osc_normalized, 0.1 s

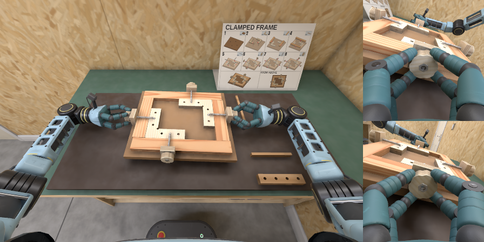R 505 -210 83, 4 100 0, 95 -4 30, 19, tips 19 -18 130, 19 17 130, -19 16 130, -19 -16 131. L 498 209 83, -4 -100 0, -95 4 30, 16, tips 19 16 131, 19 -16 131, -19 -17 131, -19 17 130. Base. Head 0 52. Camera 129 0 530, 61 0 -79, 0 -100 0

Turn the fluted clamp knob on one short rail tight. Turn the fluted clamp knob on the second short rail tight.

[0.003, 0.001, 0.003, 0.016, 0.348, 0.000, 0.91, 0.000, 0.000, 0.000, 0.000, 0.000, 0.000, 0.000, 0.000, 0.000, 0.000, 0.000, 0.000, -0.002, -0.001, -0.002, -0.015, -0.347, 0.002, 0.97, 0.000, 0.000, 0.000, 0.000, 0.000, 0.000, 0.000, 0.000, 0.000, 0.000, 0.000, 0.000, 0.000, 0.000, 0.000, 0.000, 0.000]
